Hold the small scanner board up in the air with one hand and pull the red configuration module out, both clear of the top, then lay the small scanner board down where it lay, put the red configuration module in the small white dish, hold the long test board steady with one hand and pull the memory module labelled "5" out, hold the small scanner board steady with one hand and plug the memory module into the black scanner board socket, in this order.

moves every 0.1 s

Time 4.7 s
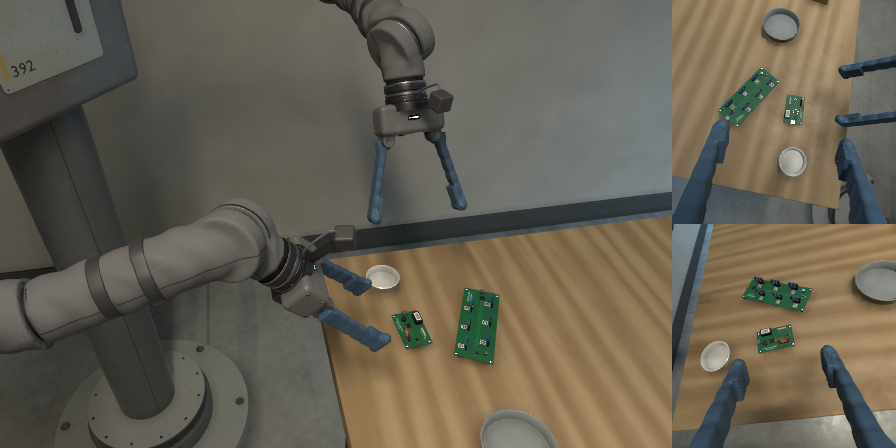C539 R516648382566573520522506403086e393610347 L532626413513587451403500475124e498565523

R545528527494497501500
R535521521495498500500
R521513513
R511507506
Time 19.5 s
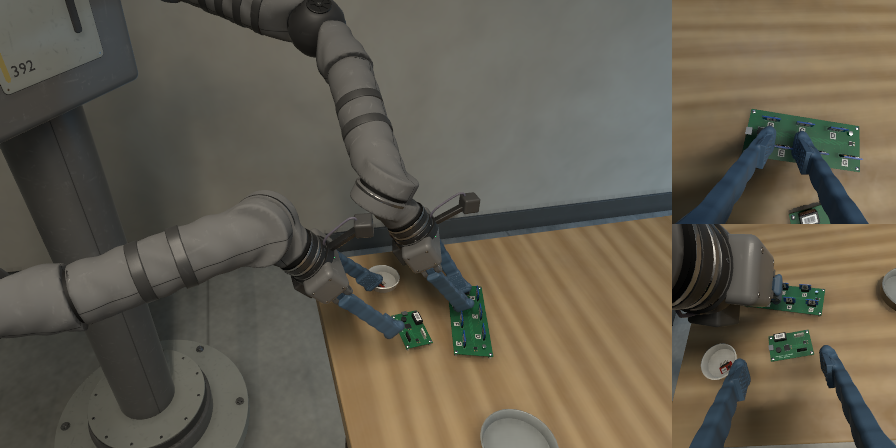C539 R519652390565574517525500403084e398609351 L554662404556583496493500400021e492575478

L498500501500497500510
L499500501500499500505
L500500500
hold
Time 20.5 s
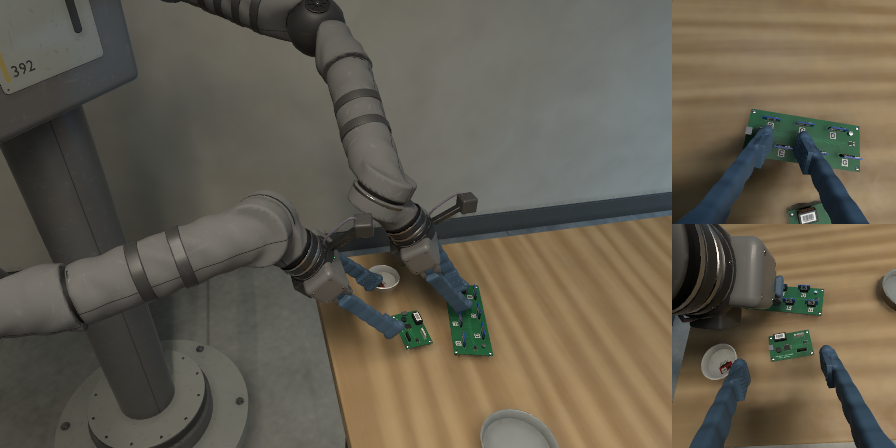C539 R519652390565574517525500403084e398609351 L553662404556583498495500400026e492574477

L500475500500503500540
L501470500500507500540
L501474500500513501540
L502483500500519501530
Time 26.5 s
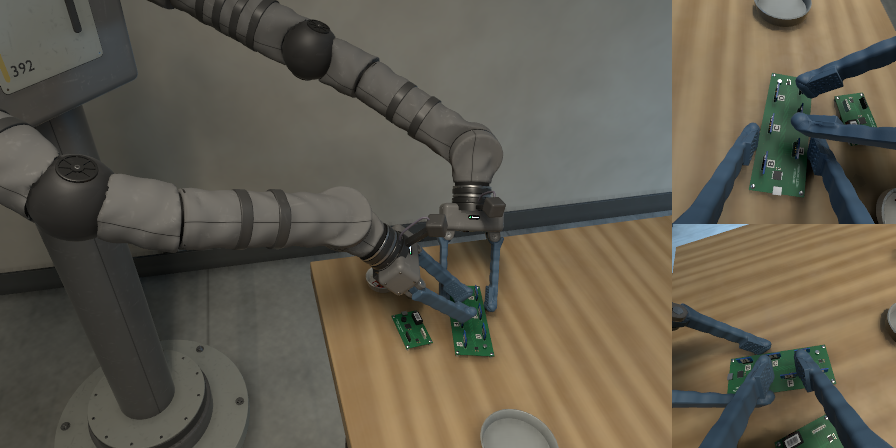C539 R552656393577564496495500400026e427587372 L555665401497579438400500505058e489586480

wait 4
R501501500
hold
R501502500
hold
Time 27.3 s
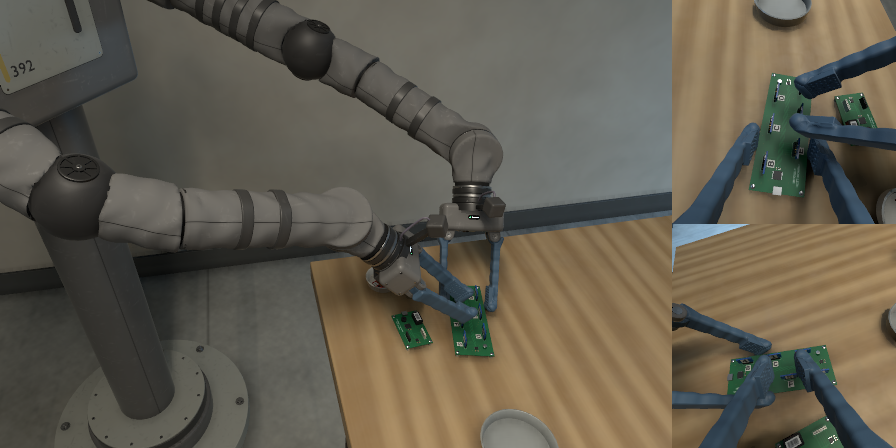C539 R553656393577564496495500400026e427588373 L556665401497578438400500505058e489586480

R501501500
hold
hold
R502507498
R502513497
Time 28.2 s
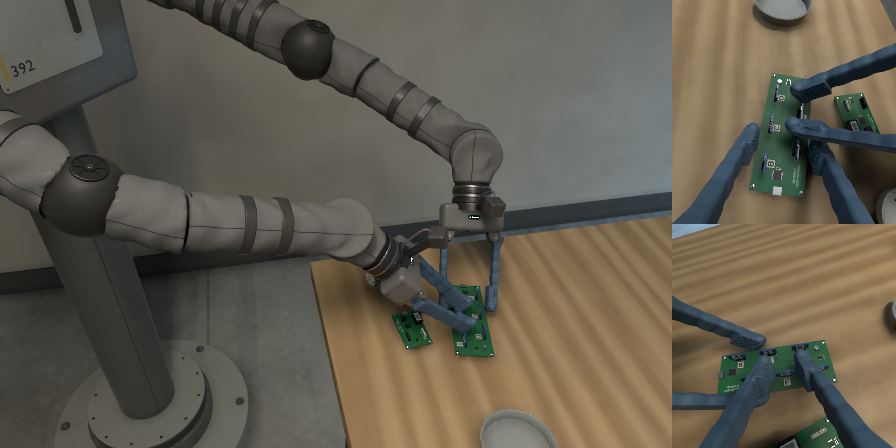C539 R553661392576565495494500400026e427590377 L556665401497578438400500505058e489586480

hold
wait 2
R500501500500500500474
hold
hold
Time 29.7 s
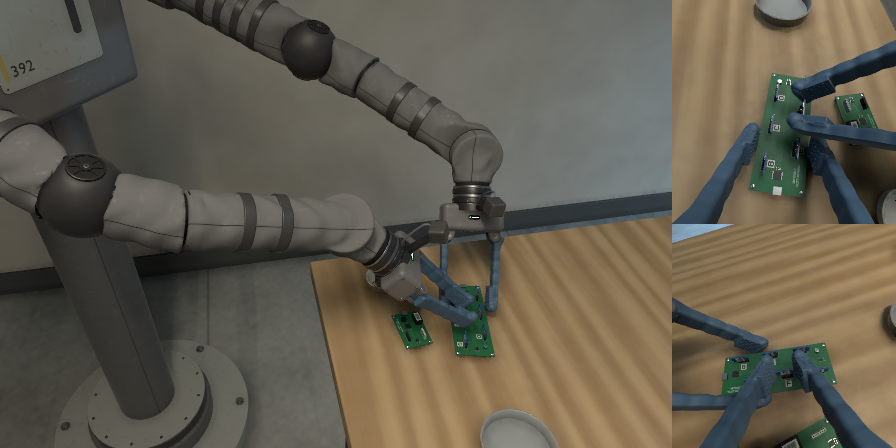C539 R553658393576564496494500400020e427589375 L556665401497578438400500505058e489586480

R500481499
R500486499 L498508501
R500492500
hold
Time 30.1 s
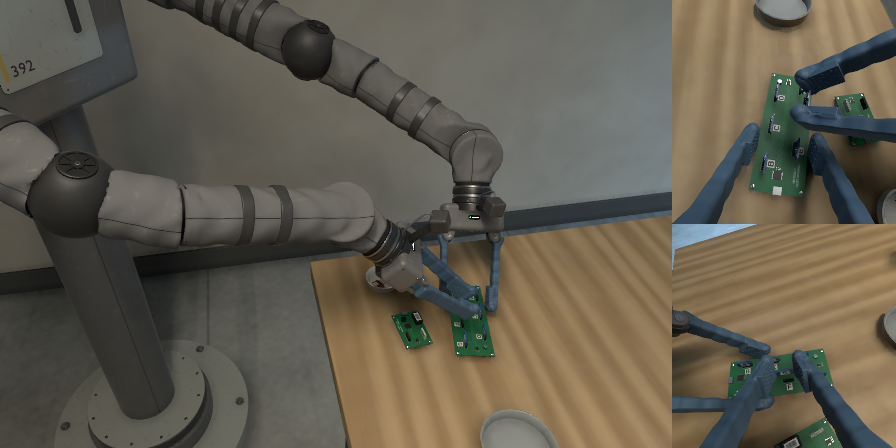C539 R553654392576564496495500400020e427586372 L556665401497578438400500505058e489586479

hold
hold
R494498495500498500500 L498504501
R487496489500495500500 L498501501501501500515
R474494480500489500500e478491450 L498500501
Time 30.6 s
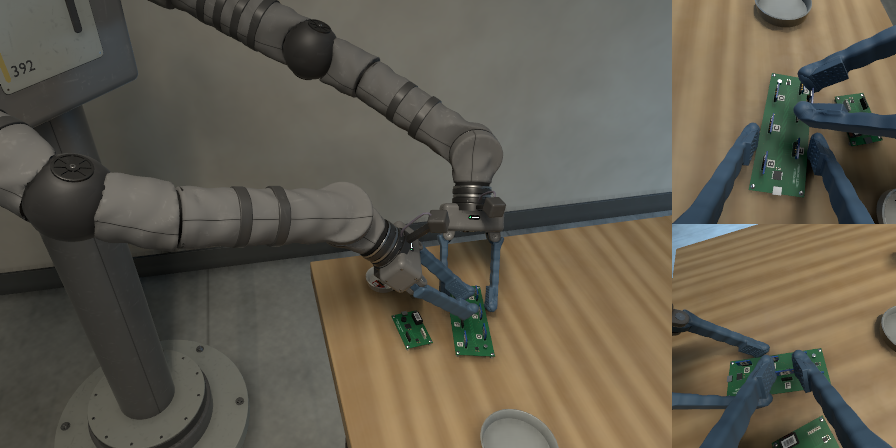C539 R552653391576564496496499400020e426586369 L556665401497579438400500505059e489586480

R463493475501484500500e469488437
R454496473501481500500e462486433
R450500475501479500500 L500498500
R456502480501482500500 L500491500
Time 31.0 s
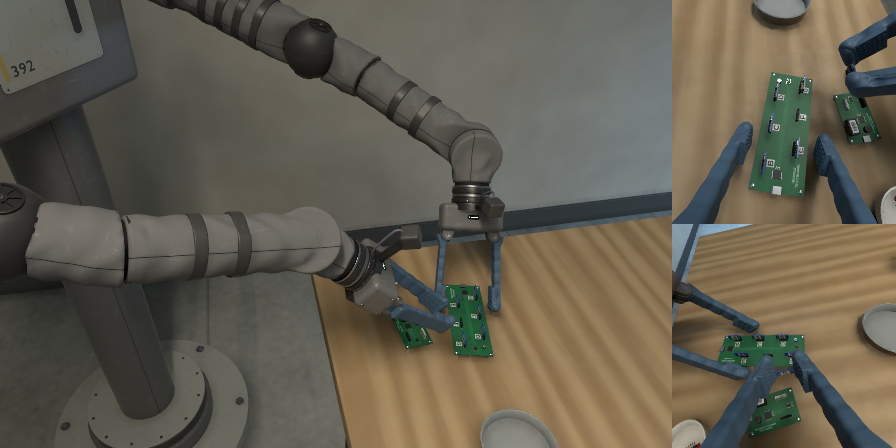C539 R540651383576564510513499401020e416583350 L555665401496579439400500506074e490586481

R465503485501485501500 L499483500500499500488
R478502491 L492474498501498500500
L483469496502496500500
R495501499500498500500 L466474491504493500500
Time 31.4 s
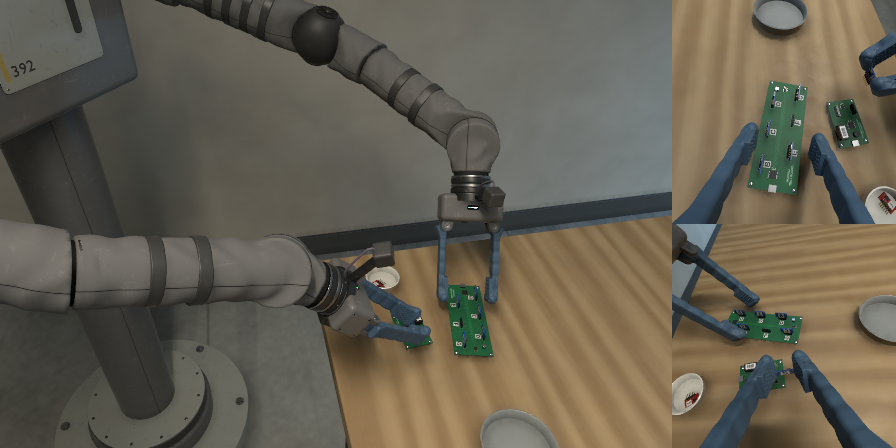C539 R531652379574564520526500403020e409579341 L554658401498580440400500504062e494582491

R499500500 L452484489505490500500
L443492486506488501500
L442496486505488501500
L452501488504490501500
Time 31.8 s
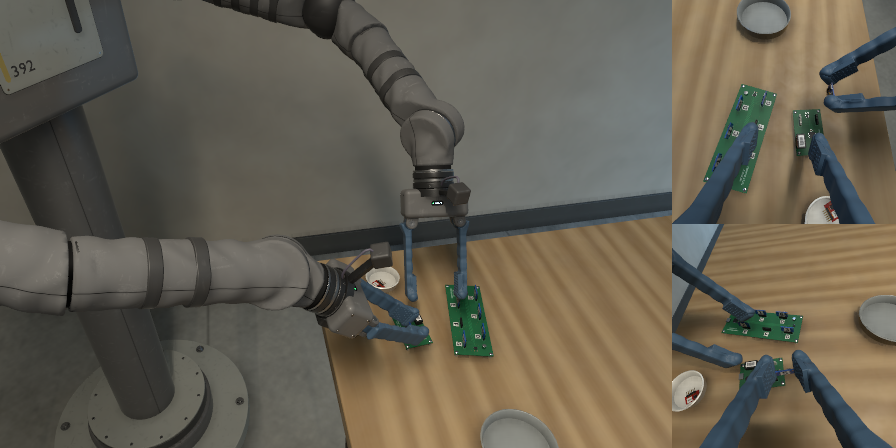C539 R530652379574564520527500404020e409579341 L538654397505583445400501492062e497574503

L465505492503493501500
L480506495
L490504497501498501500
hold
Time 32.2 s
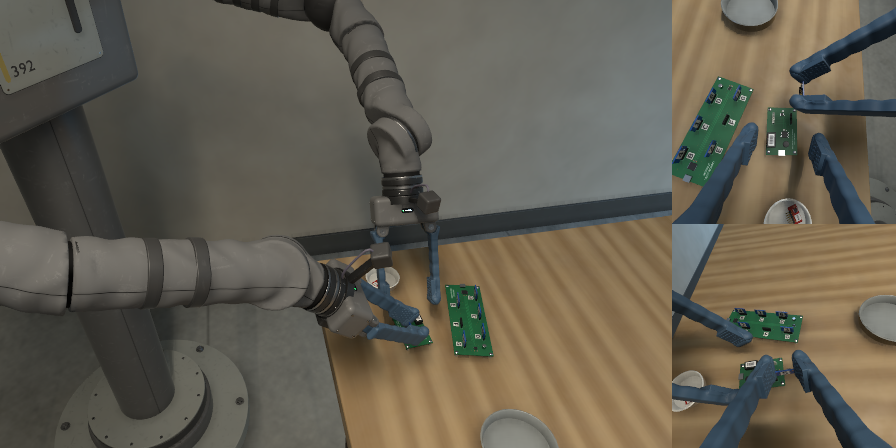C539 R530652379574564520527500404020e409579341 L530656395508585447401501486062e498572503

hold
hold
L500500500
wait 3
R499499500
hold
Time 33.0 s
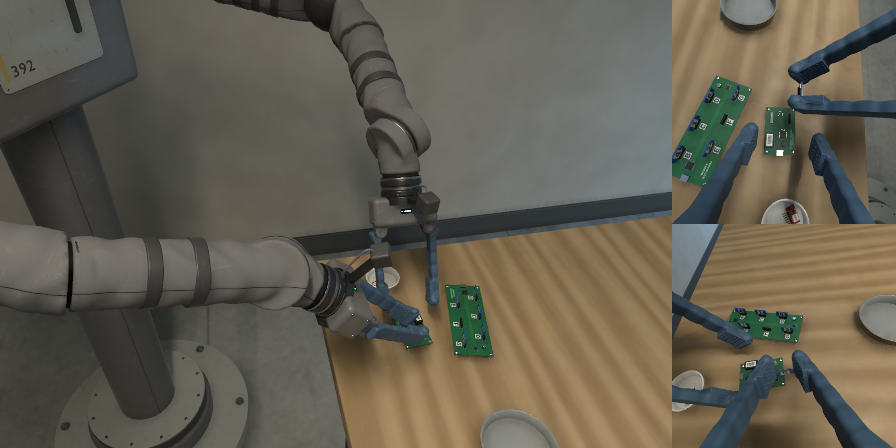C539 R530652379574564520527500404020e409579341 L529656395508585448401501485062e498572503

hold
R500500500
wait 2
L500511501
L501521501500500501500
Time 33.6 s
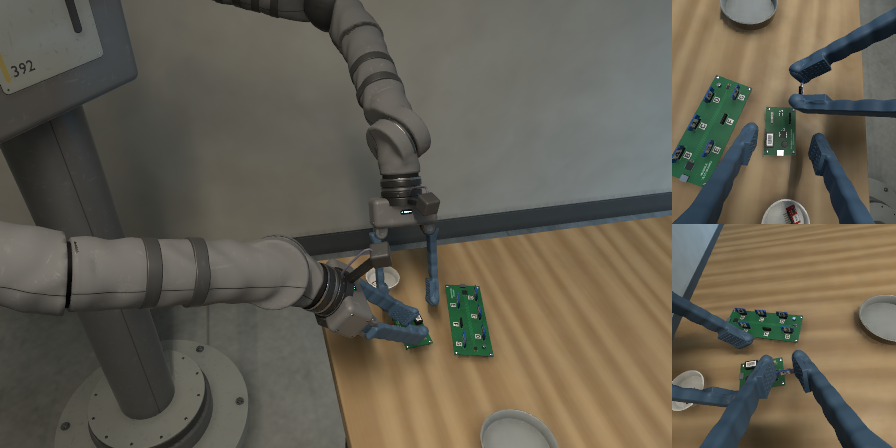C539 R530652379574564520527500404020e409579340 L530657395508585448401501485062e498572503

L501528501
L501527500
L500519500
hold
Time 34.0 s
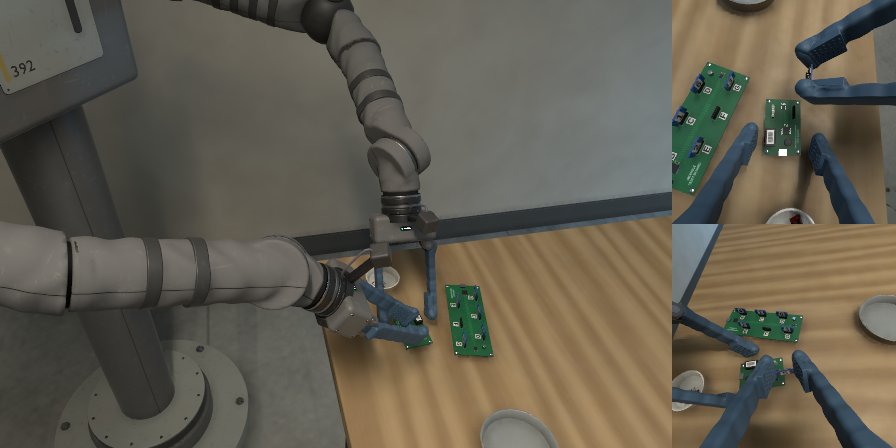C539 R530652379574564520527500404020e409579340 L530665395507585448401499486062e496577501

L500504500
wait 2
L500501500500500500460
L500501500500500500460
L500501500500500500460
hold
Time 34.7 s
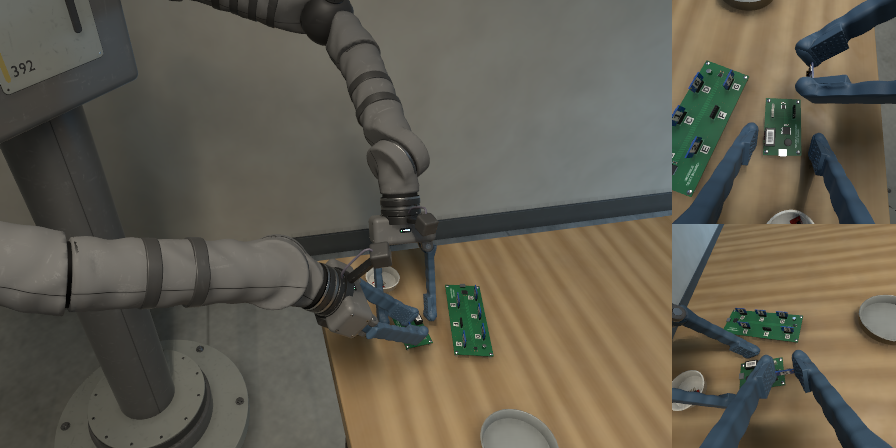C539 R530652379574564520527500404020e409579340 L530665395508585448401500485062e496578501

hold
L499500500500500500460
L499500500500500500490
L500500500500500500490
R500502505 L500501500500500500490
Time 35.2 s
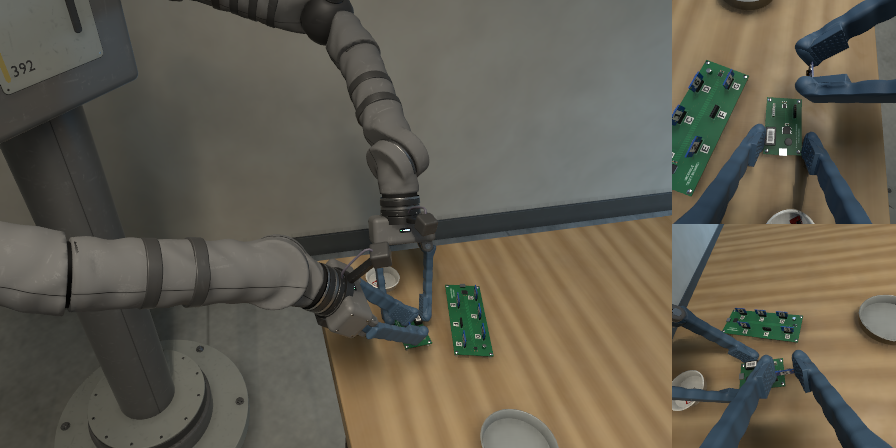C539 R530652379574564520527500404020e409579340 L530665395508585448401500485044e496578501

R501506515 L500502500
R501512521 L500503500
R501519520
R501519513
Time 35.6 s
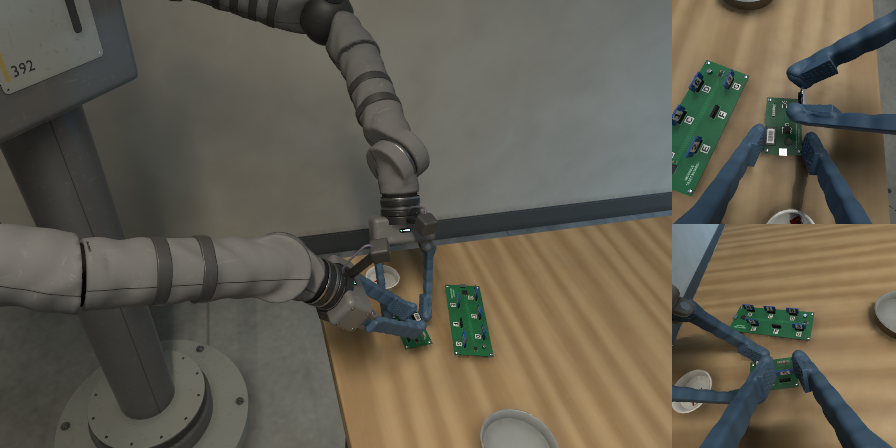C539 R531655385574564520527500404020e410582343 L530665395508585448401500485044e496578501

R501514506
hold
hold
hold
hold
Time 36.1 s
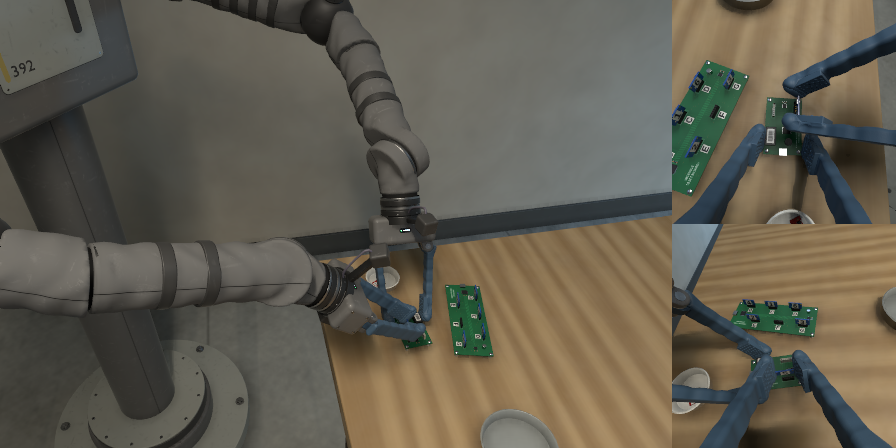C539 R531658386574564520527500404020e410585345 L530665395508585448401500485044e496578501

R499502499
R498503498500501500500
R498505498
R498505499
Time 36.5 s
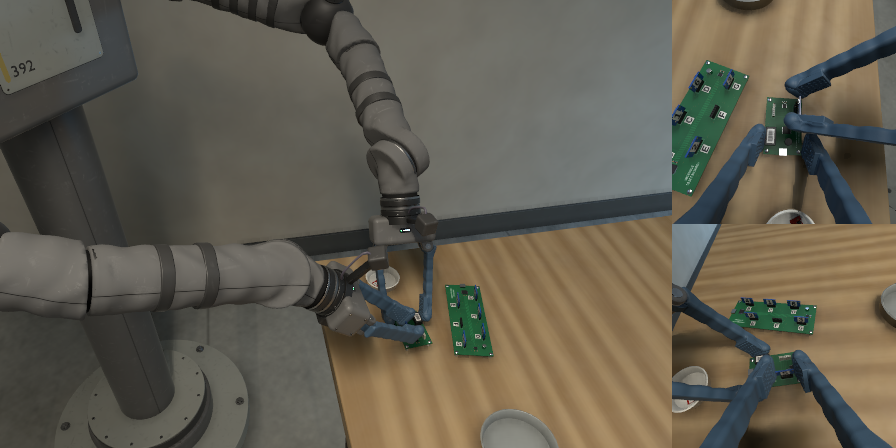C539 R530659386574564520526500403020e410586345 L530665395508585448401500485044e496578501

R499506500
R500505500
hold
R500504500
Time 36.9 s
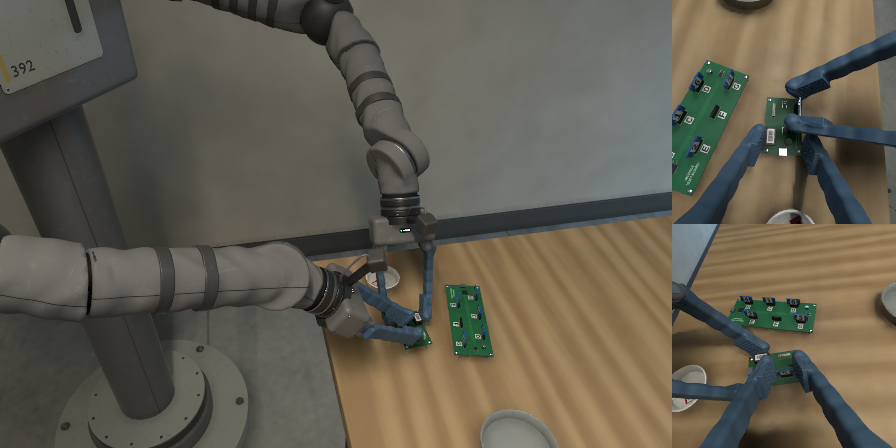C539 R530660386574564520526500403020e409587345 L530665395508585448401500485044e496578501

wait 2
R500506500
R500509500
R500512500
R500514500
R499514500
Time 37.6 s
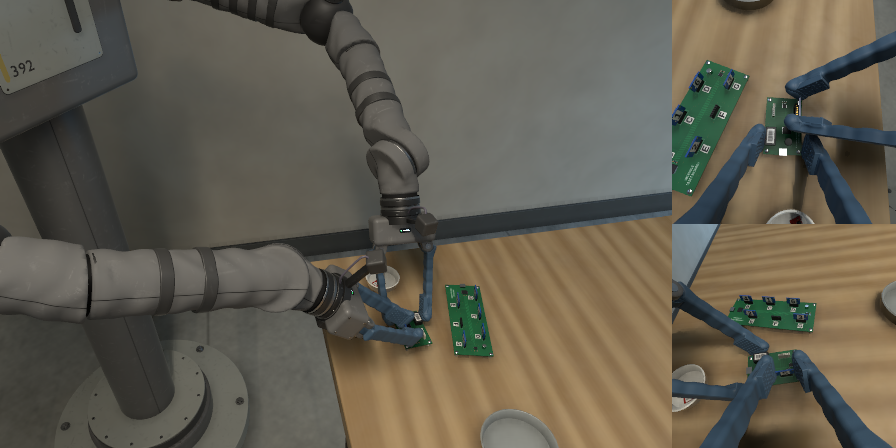C539 R530661386575563520526500403020e409588345 L530665395508585448401500485044e496578501

hold
hold
R500509501
R500507501
R500504500
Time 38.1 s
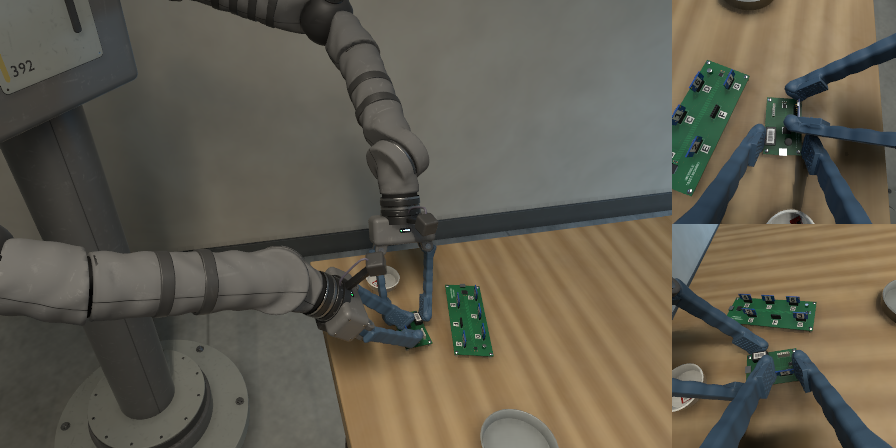C539 R530661386575563520526500403020e409588345 L530665395508585448401500485044e496578501

R500502500
R499500500e501496499
R499499500e501496499
Re500497499
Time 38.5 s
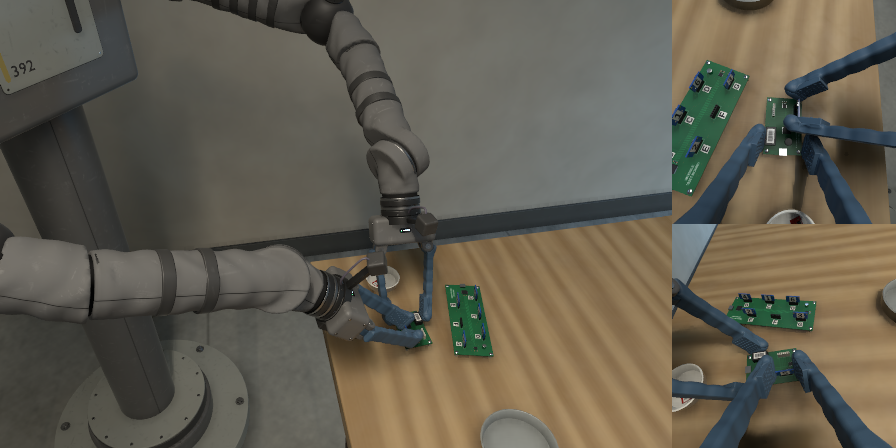C539 R530661386574564519526500403020e410588345 L530665395508585448401500485044e496578501

R499499501501500500500
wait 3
R500500500500500500510
hold
L500502500
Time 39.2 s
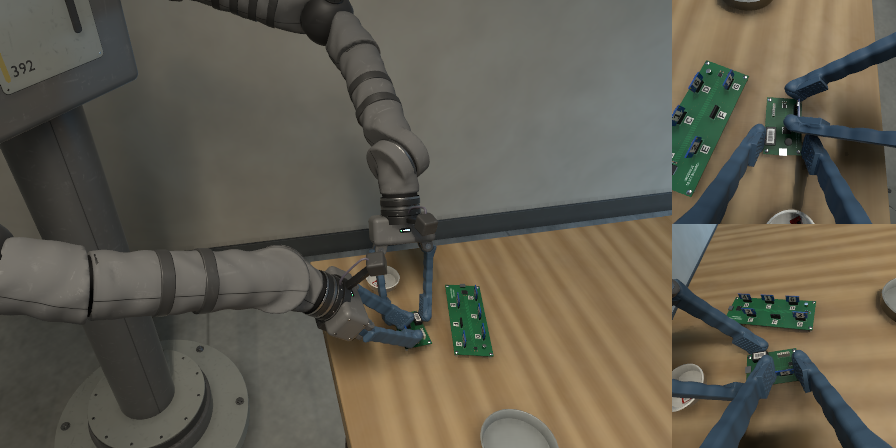C539 R530661386575564520525500403020e409588345 L530665395507585447401500486044e496578501

L500501500500499500515
L500500500
L500500500500500500500
hold
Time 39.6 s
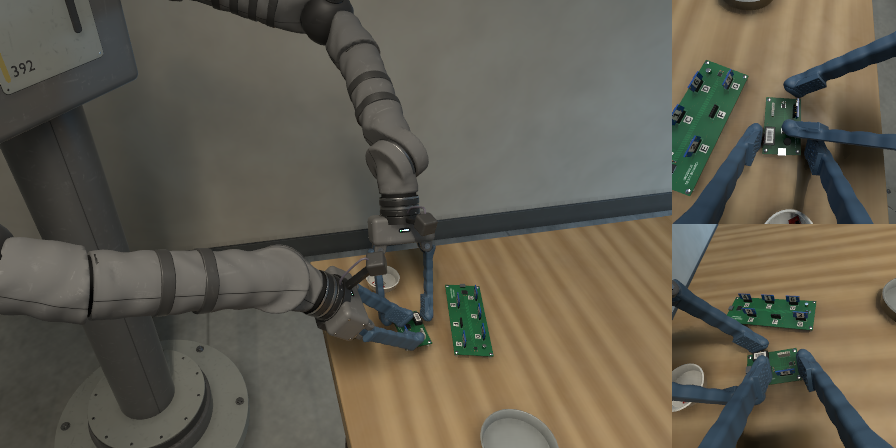C539 R530661386574564520525500403031e409588345 L529665395508585448401500485059e496578501

hold
hold
R500498500
R499491500
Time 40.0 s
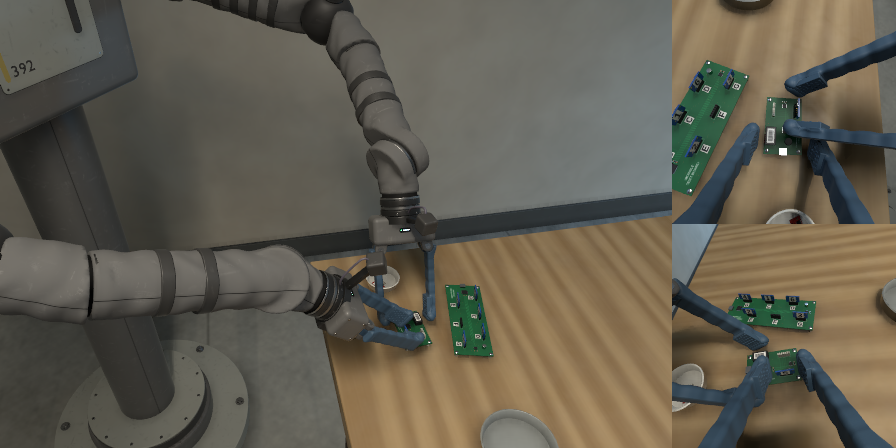C539 R530661386574564520525500403031e409588345 L530665395508585448401500485059e496578501

R496481499500500500539
R485470496e488481478
R472462492e477477468 L500499500
R460459488 L500491500
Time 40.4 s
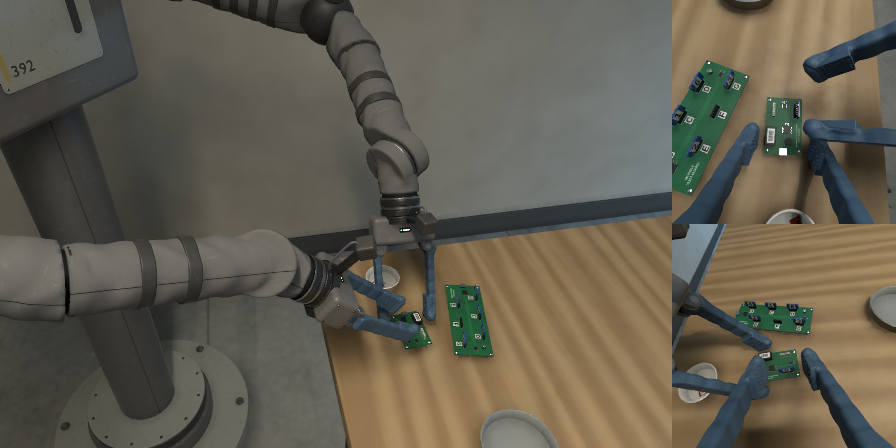C539 R525652384575564519525500403054e406584340 L530665395508585448401500485059e496578501

R454460488 L500481502
R458465490 L499468510
R467473492 L497459521e508470529
R479484495 L495454533
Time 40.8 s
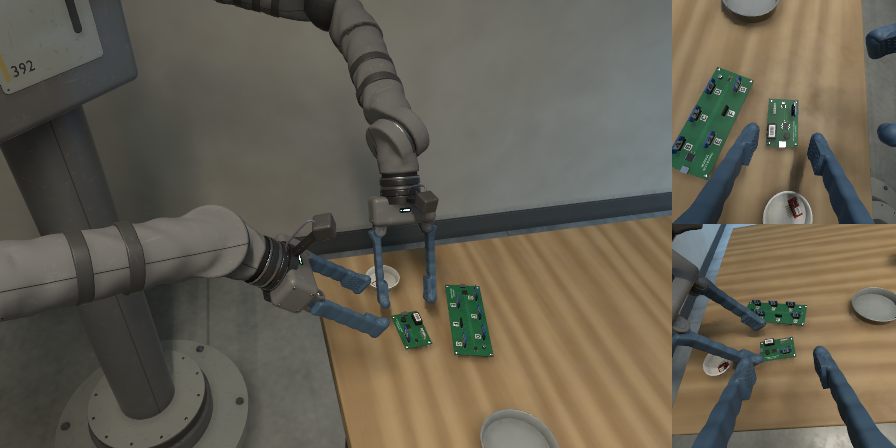C539 R513642381575564519525500403070e395578329 L529657397508585448401500485059e498573505

L494453539
L494460537
L495469530
L497481519
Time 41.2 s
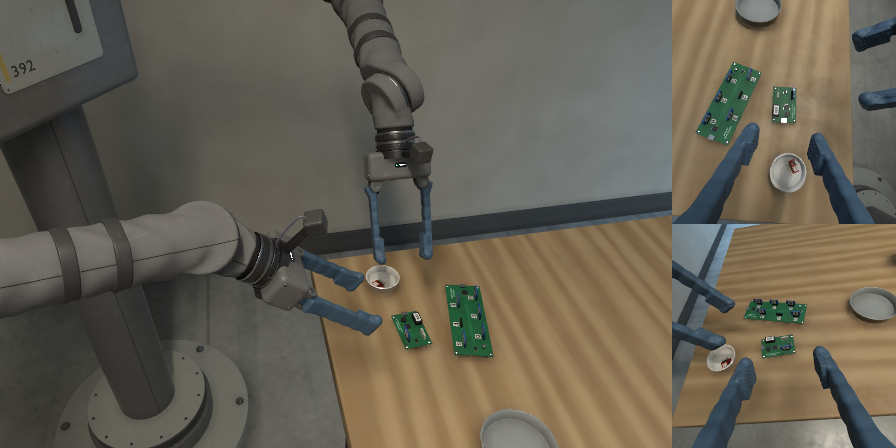C539 R511640380575564520525500403070e393577327 L528643410508585447401500485059e499564519

R500500500
L499496503
hold
hold
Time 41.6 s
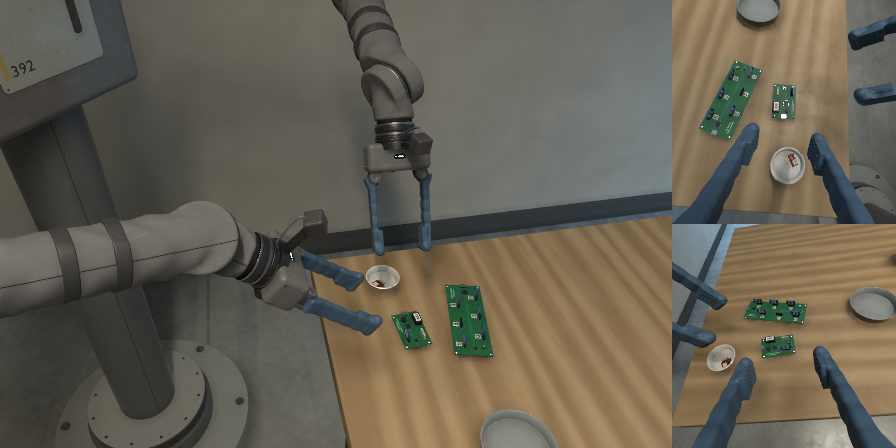C539 R511640380574564520525500403070e393576327 L527642411508585447401500485059e498562522

hold
hold
hold
hold
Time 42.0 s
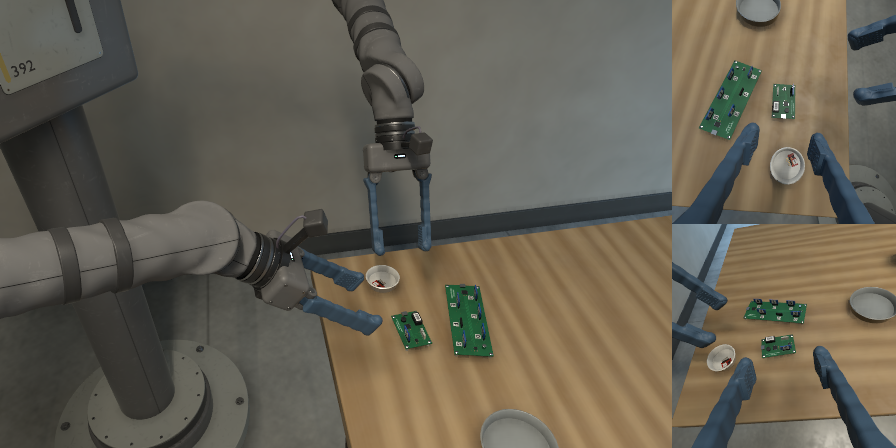C539 R511640380574564520525500403070e393576327 L527642411508585448401500485059e498562522

hold
hold
hold
hold
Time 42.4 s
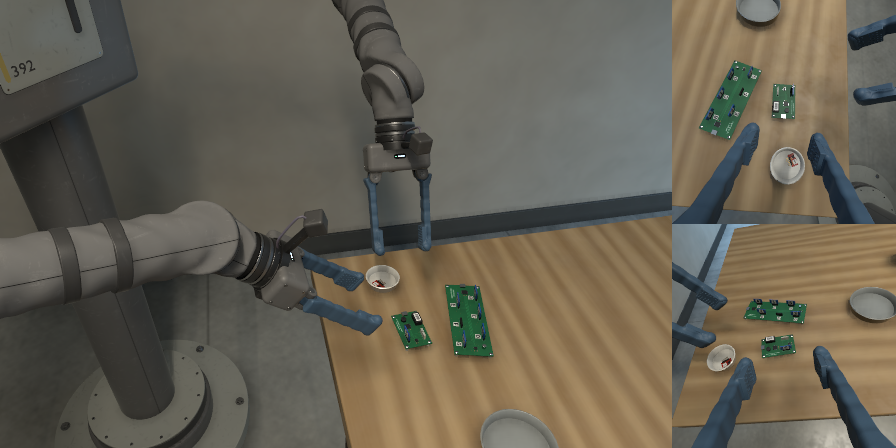C539 R511640380574564520525500403070e393576327 L527642411508585448401500485059e498562522

done
